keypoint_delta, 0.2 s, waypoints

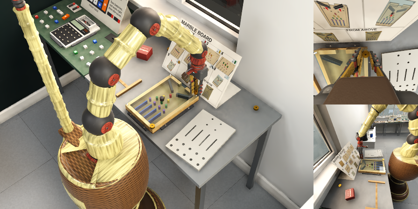R 129 1420 1258, 0 100 0, 66 0 -75, 23. Camera 1499, -4 77 64, 100 5 0

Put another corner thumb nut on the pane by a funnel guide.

R500505500515500484486500516
